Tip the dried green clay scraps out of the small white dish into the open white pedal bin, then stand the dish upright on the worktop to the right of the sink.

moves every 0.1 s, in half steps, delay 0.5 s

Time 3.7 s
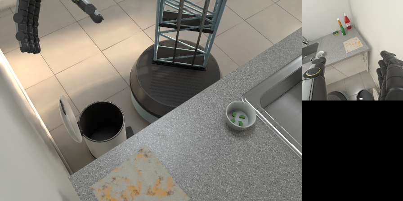C560 R446627372541553425409528470152t500408676i530590678m500590678r470590678e491514469

hold
R508500498502500504500t500503500i500497500m500497500r500497500
R521502496505502508500t500507500i500493500m500493500r500493500
R546506492511504513500t500510500i500490500m500490500r500490500
R573510487518506520500t500510499i500490499m500490499r500490499
R594512481524508526500t500509499i500490499m500490499r500490499
R610514479527508525500t500507500i500496500m500496500r500496500
R617514478528506523500t500507500i500496500m500496500r500496500
R617516478527504521500t500499500
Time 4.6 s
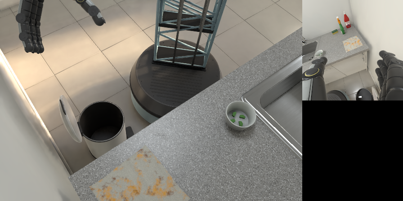C560 R448628371538556426408526472148t500413677i530585679m500585679r470585679e494513469

R617518478525504517500t500504502i500493501m500493501r500493501
R615518477522502513500t500498499i500498500m500498500r500498500
R614518476519502511500t500503499i500499500m500499500r500499500
R611518477517502510500t500503500i500499500m500499500r500499500
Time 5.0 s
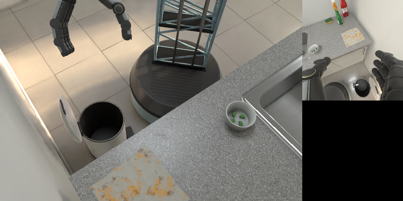C560 R472632367521575438402512481127t500424676i530574678m500574678r470574678e519504472

R612518480517500507500t500500499i500500499m500500499r500500499
R610518479514500504500t500501500i500499500m500499500r500499500
R610518479511500502500i500501500m500501500r500501500
R612520480510500503500
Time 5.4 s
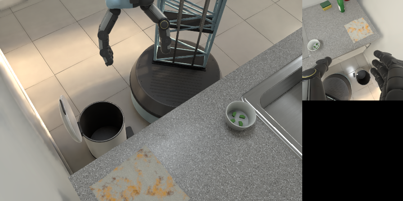C560 R497636363511586451401503485122t500425676i530570678m500570678r470570678e532501474

R612520480508500502500
R610520479506500501500
R609520480
R610518483503500499500
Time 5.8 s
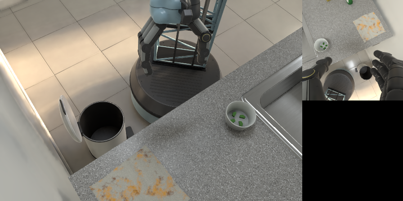C560 R521640359506592460401500485120t500426676i530570678m500570678r470570678e538501471

R604518485
R590516485499498497500
R570512488
R546508492
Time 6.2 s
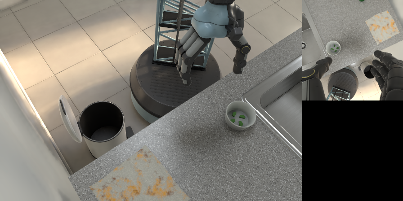C560 R545645355504593465401499485121t500427676i530571678m500571678r470571678e542502465

R528504496
R513502498
hold
hold
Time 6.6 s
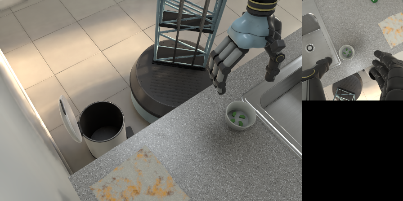C560 R565648353505594465401499485121t500427676i530571678m500571678r470571678e547503459

R499502502
R499512502e491512499
R499528502e491528499
R498542499e497540498
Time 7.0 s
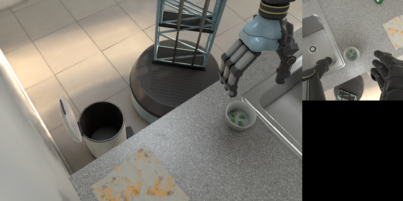C560 R569649352505594465401500485121t500427676i530571678m500571678r470571678e549504458

R500550500e501544494
R500548500e501544494
R500542500e501542498
R500538500e501540503
R500540500e499540502
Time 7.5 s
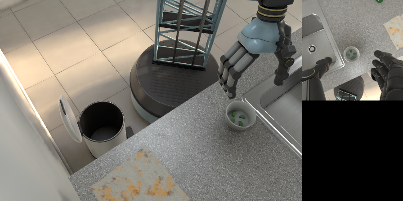C560 R568653352505594465401500485121t500427676i530571678m500571678r470571678e547509457

R500534500e499540506
R500518500e499528509
Re500512507
hold
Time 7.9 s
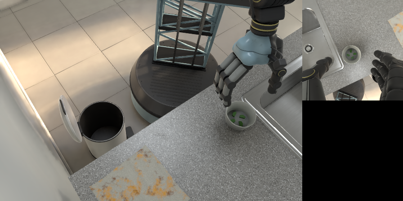C560 R568664352505594465401500485121t500427676i530571678m500571678r470571678e548518456

hold
R501516498t500503500i500498500m500498500r500498500
R504530498t500506500i500495500m500495500r500495500
R506548490t500509500i500491500m500491500r500491500
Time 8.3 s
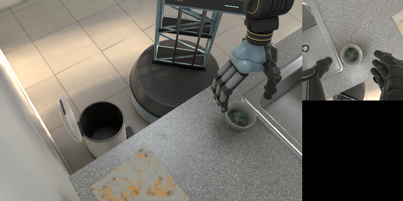C560 R568669352505594465401500484121t500427676i530571678m500571678r470571678e547524458

R505556484501498498500t500501500i500499500m500499500r500499500
R504558481t500504500i500498500m500498500r500498500
R503552483t500498500i500498500m500498500r500498500
R504536489t500502500i500495500m500495500r500495500
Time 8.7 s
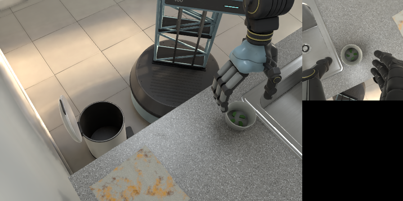C560 R569671352505594465401500485119t500428676i530570678m500570678r470570678e548525455

R500522493t500504500i500495500m500495500r500495500
R498508496
Rt500504500
R502500501t500501500i500498500m500498500r500498500
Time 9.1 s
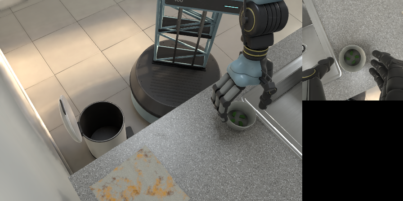C560 R570683348506594466401501484109t500433676i530565678m500565678r470565678e549529443

Rt500507500i500495500m500495500r500495500
R500500500t500501500i500498500m500498500r500498500
R500500500t500504500i500496500m500496500r500496500
R500502500t500503500i500495500m500495500r500495500
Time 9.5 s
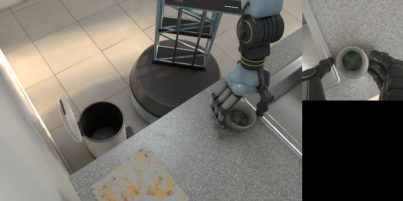C560 R570687347506594466401500484101t500436676i530560678m500560678r470560678e550531440

Rt500504500
Rt500504500i500495500m500495500r500495500
Rt500504500i500495500m500495500r500495500
Ri500495500m500495500r500495500
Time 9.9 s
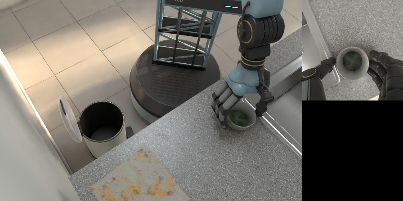C560 R570687347506594466401500484095t500439676i530557678m500557678r470557678e550531440

Rt500504500i500495500m500495500r500495500
Rt500499500i500495500m500501500r500495500
Ri500495500m500501500r500495500
Ri500495500r500495500
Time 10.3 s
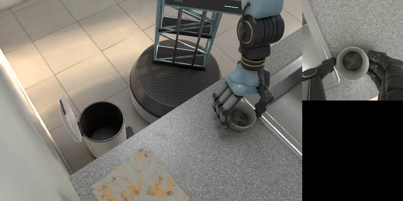C560 R570687347506594466401500484086t500442676i530552678m500552678r470552678e550531440

Ri500495500r500495500
Ri500495500r500495500
Ri500501500r500495500
Ri500501500r500495500
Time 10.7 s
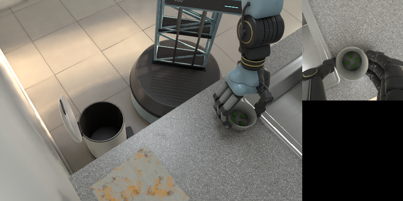C560 R570687347506594466401500484083t500444676i530546678m500550678r470546678e550531440

Rr500495500
Rt500504500i500497500m500498500r500498500
Rt500511499i500494499m500495499r500496499
R500498500t500517499i500491499m500492500r500493499
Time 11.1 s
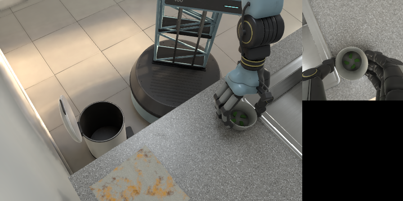C560 R570687347506594466401500484085t500442676i530542678m500551678r470540678e550531440

R498494499t500515499m500493500r500493498
R498486499t500516499i500489499m500491500r500490498
R500472500m500491499r500489498
R500458500
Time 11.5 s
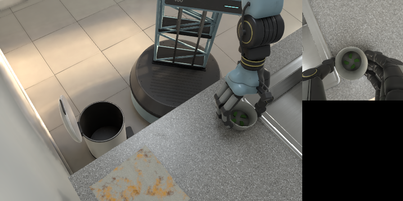C560 R570687347506594466401500484082t500443676i530542678m500549678r470539678e550531440

R500448500r500490498
R500448500
R500458500
R500474500
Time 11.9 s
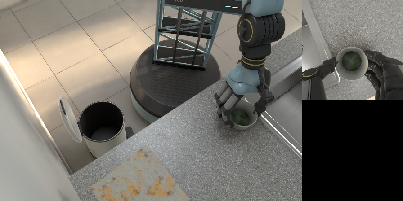C560 R570684347506594466401500484079t500445676i530541678m500548678r470538678e549530442

R500488500
hold
hold
hold
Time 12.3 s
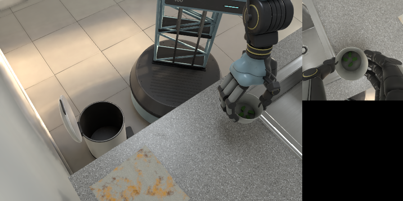C560 R570674347506594466401500484079t500445676i530540678m500547678r470537678e548527450

R485498505500502500500
R470498512500506500500
R445494523500510500500
R422492533500512500500
R404492541500514500500
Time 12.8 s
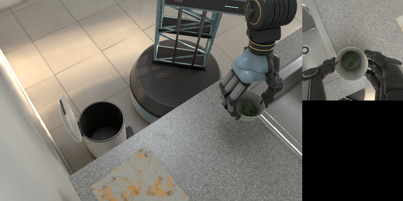C560 R570672347506594466401500484079t500445676i530540678m500547678r470537678e548526451

R392492546500514500500
R389492546502514501500
R389492546501514503500
R389496544501510503500
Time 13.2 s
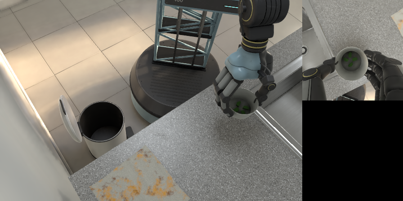C560 R561672350504594465401500489079t500445676i530540678m500547678r470537678e545524456

R389500544501506505500
R389504544502500508500
R390506545501494510500
R389512544503488511500
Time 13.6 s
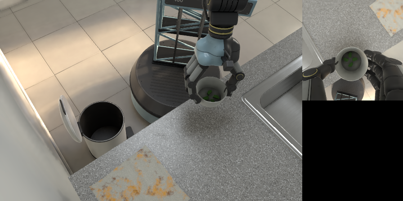C560 R538670360501594465400501499079t500445676i530540678m500547678r470537678e541522466

R391516543504484514500
R398522540504478516500
R405526539504474516500
R410532535504472516500e448510490
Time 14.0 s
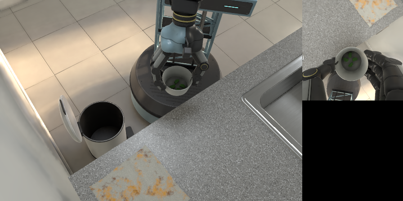C560 R514670369497594465400497501079t500445676i530540678m500547678r470537678e537521470

R416536532506470517500
R418544533505466519500
R421550532506466517500
R425558533506466517500
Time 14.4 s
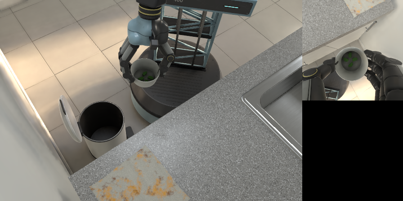C560 R494673376493594466401489490079t500445676i530540678m500547678r470537678e532522470

R426568531506464517500
R429580530508458518500
R434590529507454520500
R443598527503454523500
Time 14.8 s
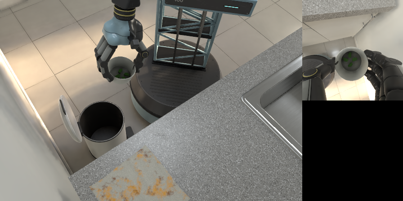C560 R473682384489594467410477464079t500445676i530540678m500547678r470537678e515526466

R450604526501452526500
R459608522498450527500
R468608518497450528500
R475604518494454529500e422586447
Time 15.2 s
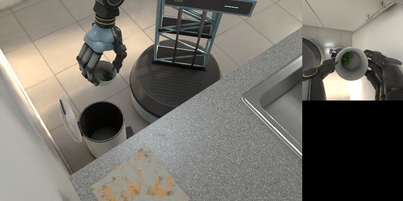C560 R457698390487594468428469438079t500445676i530540678m500547678r470537678e494535462

R482600515493454531500
R487596513493456531500
R489592515492460530500
R490588513491462532500
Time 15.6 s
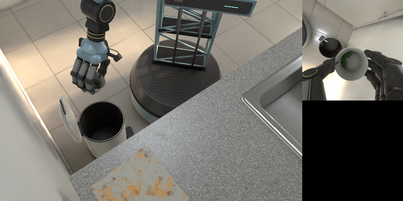C560 R446721395483591462463458417079t500445676i530540678m500547678r470537678e471551457

R491586511492462533500
R494586510494462534500
R497586510492464533500e454622464
R495584509491468532500e457626475
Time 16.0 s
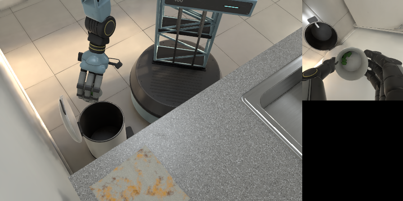C560 R442742398479584451503450413079t500445676i530540678m500547678r470537678e456572446

R494584510491468532500e455628497
R498582508491468532500e455630518
R496580511486472531500e448628546
R497578510483474529500e456632548
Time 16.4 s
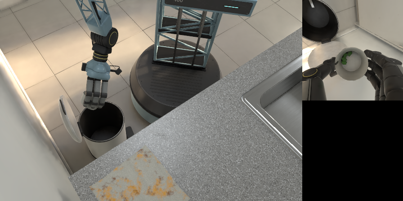C560 R440761400476576439539450423079t500445676i530540678m500547678r470537678e445597436

R498574511480476526500e469630540
R499568509477480524500
R498558508470486519500e472626583
R499544506464490514500e476624600
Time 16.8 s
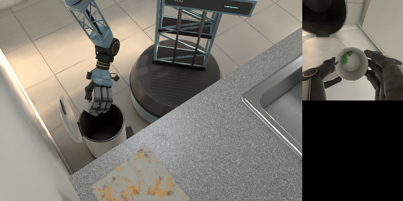C560 R439779402476565428567457440079t500445676i530540678m500547678r470537678e435625440

R497528510462494510500
R501516503460496509500
R499506502460500509500
R499504502463500508500
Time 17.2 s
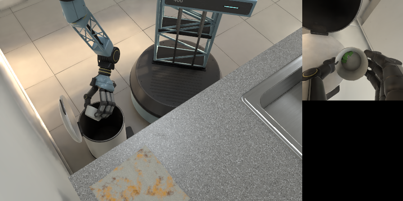C560 R439794403479548415584464459079t500445676i530540678m500547678r470537678e429653451

R502504501471500506500
R501504503479502504500
R499500502487502502500
R500500500495500501500
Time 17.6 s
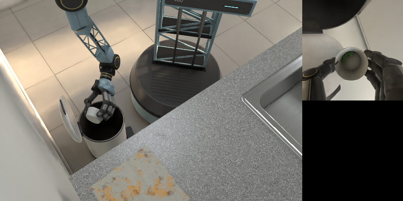C560 R439799404480519404588460474079t500445676i530540678m500547678r470537678e428675465

hold
hold
R501498498508500498500
R501496498521500496500
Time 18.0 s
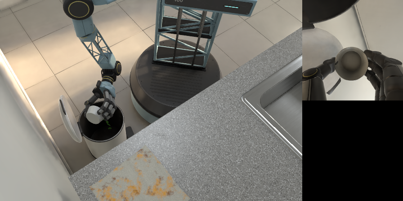C560 R438800404479500402589459481079t500445676i530540678m500547678r470537678e431687469

R499494497537500492500
R499492497548500489500e481382449
R499478497548502489500e487368444
R500462496544504489500e496366444
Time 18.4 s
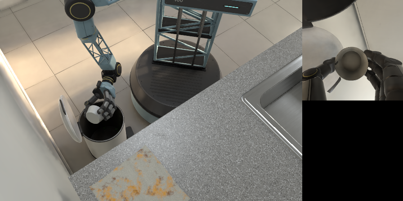C560 R438799404480499402590459482079t500445676i530540678m500547678r470537678e431686469

R502450492541506489500e506364443
R504438493535508488500
R506428494527510486500
R504422493524512484500
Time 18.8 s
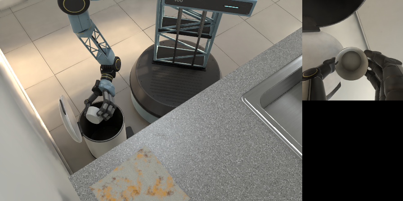C560 R438799404480527406587461470079t500445676i530540678m500547678r470537678e427663459

R505420491522514483500
R507416492518518481500e533368491
R507414492515520479500e528372519
R507412492511522477500e534374525
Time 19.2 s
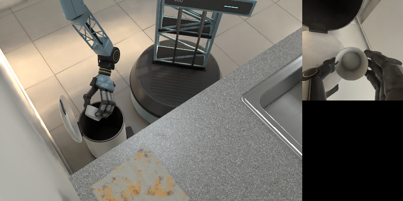C560 R439788403478554418582464455079t500445676i530540678m500547678r470537678e430634449

R508412491511524474500e546376520
R510410492511526474500e554376518
R510410492511530474500e560380521
R511412490509534473500e565388524
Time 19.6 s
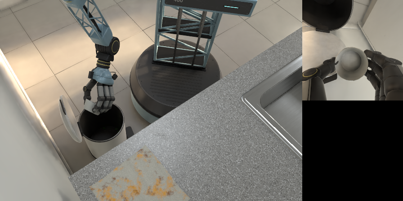C560 R441770402477568430570462440079t500445676i530540678m500547678r470537678e436606447

R512412491509536473500e568394531
R513410489509536473500e574396532
R517408487509538473500e579402532
R521406484509540473500e585408534
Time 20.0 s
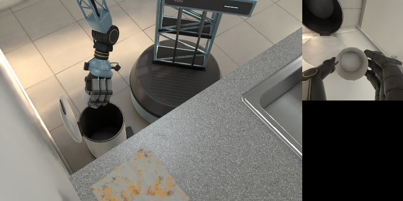C560 R443751401478578441549456425079t500445676i530540678m500547678r470537678e448579451

R524402484507542472500e591414530
R527400481506544474500e595420528
R534398478503546476500e601426525
R540396475502546478500
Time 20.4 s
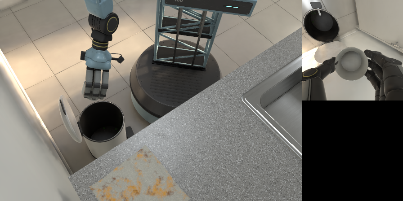C560 R446732399480586453517455412079t500445676i530540678m500547678r470537678e464557457

R548396470499546478500
R558398464496548479500
R563406463495546481500
R568416459494540483500
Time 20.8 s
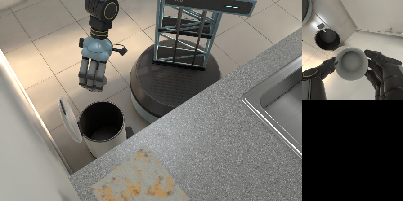C560 R452711396484592463479461411079t500445676i530540678m500547678r470537678e485539464

R571430458494536483500
R572440456494534483500
R578448453494534483500
R585454450494534483500
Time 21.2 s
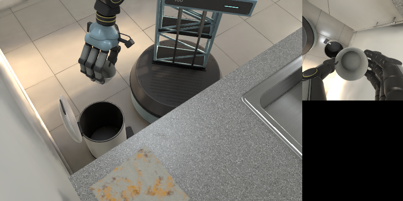C560 R462691391486593467447465423079t500445676i530540678m500547678r470537678e505529466

R592462445494534483500
R600470440494536483500
R603480440495536481500
R605488439495534481500
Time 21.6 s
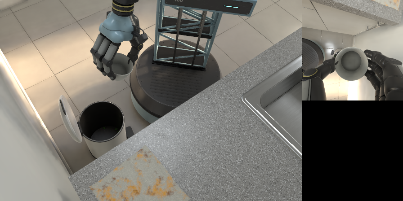C560 R480674381489594467421472446079t500445676i530540678m500547678r470537678e528522471

R605496439495530481500
R607502440496526484500
R605508439497520485500
R608512438498514487500
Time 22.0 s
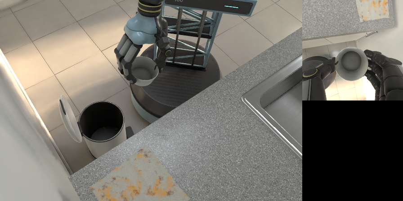C560 R501666370491594467406481471079t500445676i530540678m500547678r470537678e536521471

R605518439497508489500
R604522441498500492500
R594530446499496495500
R576540457499492497500
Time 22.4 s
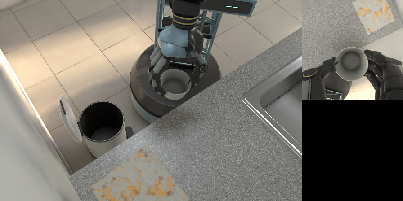C560 R524666357495594466401492492079t500445676i530540678m500547678r470537678e539523463

R557548471499492497500
R534552481
R518550490
R509544496
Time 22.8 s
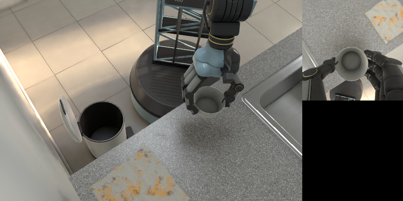C560 R547670344500594466400499496079t500445676i530540678m500547678r470537678e544526451

R502534501
R499524502
R497512501
R499506502
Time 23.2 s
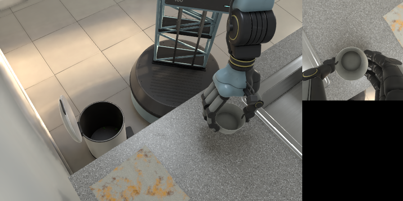C560 R558681338502594466400500493079t500445676i530540678m500547678r470537678e547531439

hold
hold
Rt500512500i500492498m500494500r500493499
R500502500t500505500i500497500m500498500r500497500
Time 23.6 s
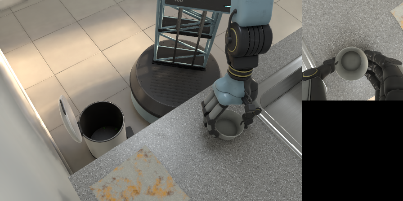C560 R558687338503594466400500492079t500445676i530540678m500547678r470537678e548533435

Rt500499500i500501500m500501500r500501500
hold
Ri500501500m500501500r500501500
R498500499t500499500i500501500m500501500r500501500
R498494499t500498500i500503500m500503500r500503500
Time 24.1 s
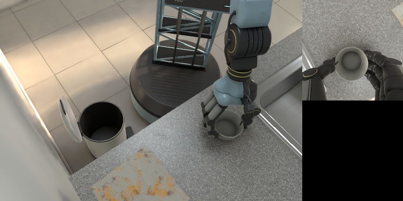C560 R558688338503594465400500492079t500445676i530540678m500548678r470537678e548533435

R500486500t500494500i500508500m500506500r500509500
R502474501t500491500i500514500m500509500r500515500
R501462503t500489500i500517500m500511500r500519500
R499450506t500488500i500516499m500511500r500518500
